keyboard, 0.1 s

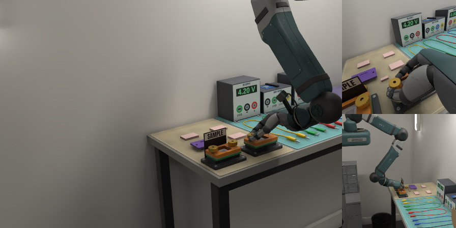R 206 379 994, -77 61 19, 24 -1 97, 14, tips 16 27 124, 15 68 125, 7 44 66. Camera 430, -2 29 96, 100 8 0

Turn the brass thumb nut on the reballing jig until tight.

> r1 k1 q1 l3 z2 middle 0 1 1
